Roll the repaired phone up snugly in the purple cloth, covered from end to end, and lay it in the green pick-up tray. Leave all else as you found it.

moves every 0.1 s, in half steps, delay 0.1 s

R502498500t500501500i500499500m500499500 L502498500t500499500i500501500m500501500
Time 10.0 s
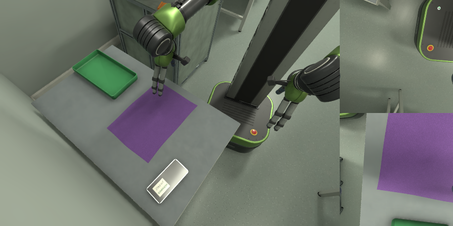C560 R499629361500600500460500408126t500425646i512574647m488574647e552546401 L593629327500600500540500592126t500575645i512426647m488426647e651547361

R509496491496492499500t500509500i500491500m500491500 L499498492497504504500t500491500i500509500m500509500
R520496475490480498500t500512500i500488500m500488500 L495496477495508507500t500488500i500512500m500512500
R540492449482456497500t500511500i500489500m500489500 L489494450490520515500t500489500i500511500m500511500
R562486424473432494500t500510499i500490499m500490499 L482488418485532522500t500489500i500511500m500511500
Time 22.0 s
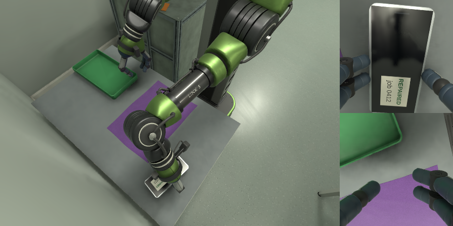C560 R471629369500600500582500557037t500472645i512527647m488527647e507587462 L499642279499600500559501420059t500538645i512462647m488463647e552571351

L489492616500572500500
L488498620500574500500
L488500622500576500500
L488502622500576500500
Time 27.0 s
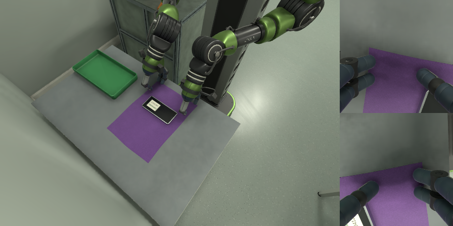C560 R488649369500600500571500570040t500471645i512528647m488528647e506586467 L521650341500600500445500416044t500531645i512470647m488469646e608585394

R500514502 L502512502t500496500
R500510502 L502510502t500499500m500502500
Lt500497500i500503500m500503500
L500510500t500493498i500506499m500506499
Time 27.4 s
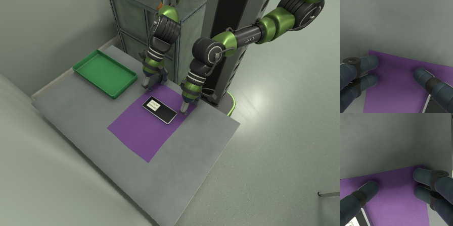C560 R488650369500600499571500570040t500471645i512528646m488528646e506586467 L522650341500600500445500416040t500529645i512472646m488471646e608585394

R500508502 Lt500491498i500507499m500507499
hold
Rm500501500 Lt500497500i500505500m500505500
hold
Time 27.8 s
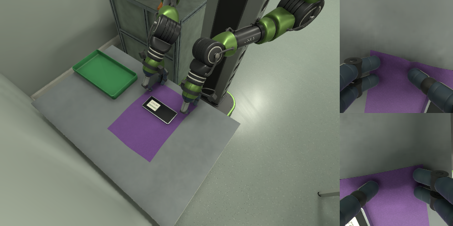C560 R488650369500600499571500570040t500470645i512527646m488527646e506586467 L522651341500600500445501416031t500521644i512473646m488473645e607585394

R498510502t500505500i500496500m500496500 Lt500498500i500506500m500506500
R496512499 L497508493500500500500t500491497i500512498m500512498
R494514497 L495508491t500484494i500518496m500517496
R491512493t500505500m500496500 L492510487m500518496
R489512492t500505500i500500501m500500501 L490508486t500489496i500514496m500514497
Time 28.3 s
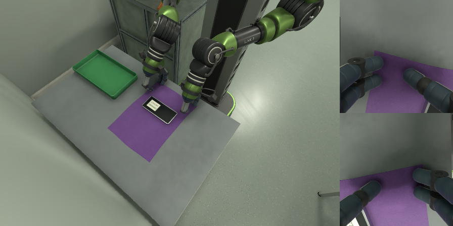C560 R488650368501600500571500570037t500474645i512528646m488528646e506586466 L522651341501600501445501416010t500510640i512483644m488483644e606585394

R489512490500500502500t500505500 L492506487t500493498i500511497m500509498
R489512490t500505500i500499500m500499500 L494508487t500495499i500510498m500507499
R489512492t500505500i500499499m500498499 L494508487t500496500i500509499
R487512490t500505500i500498499m500498499 L494510487t500496499m500505499
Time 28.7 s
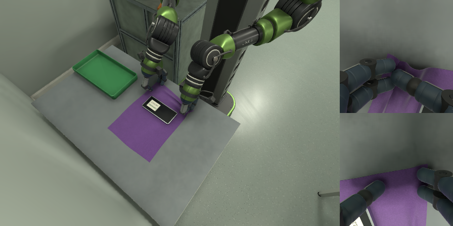C560 R486650367501600500571499570037t500480645i512533647m488533647e506587464 L520652339500600501445501416000t500502638i512491642m488493642e605586393

R487510490t500505500i500499500m500499500 L492512487t500496499i500509498m500506499
R487510490t500505500i500499500m500499500 L492512485t500496499i500511498
R489512492t500504500i500499500m500499500 L492512485t500496499m500506498
R491512493t500505500i500499500m500499500 Lm500507498
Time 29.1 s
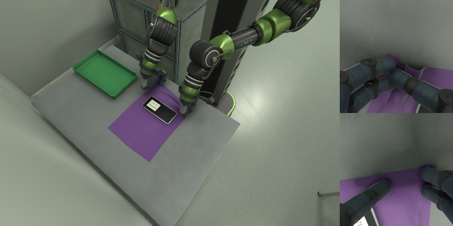C560 R485650366501600500571499570035t500486645i512538647m488538647e506587463 L520651338501600501446501416000t500500638i512490643m488493643e603586393

R493514495t500504500i500499500m500499500 L496512489t500495498i500512497m500508498
Rt500504500i500499500m500499500
Rt500504500i500499500m500499500 Lm500508497
Rt500504500i500499500m500499500 Lt500495498i500512497m500509497
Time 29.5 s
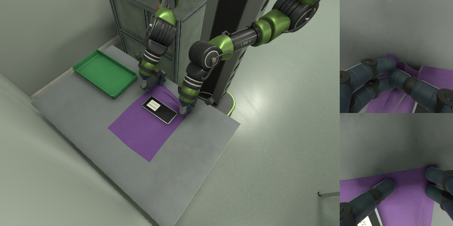C560 R485650365501600500571500570035t500490645i512542646m488541647e506587462 L519651338501600501446501416000t500500639i512491643m488493643e603586393

Rt500505500i500499500m500499500
Rt500505500i500499500m500499500 Li500513496
Rt500505500i500499500m500499500 Lt500494497m500509496
R500514502t500506500
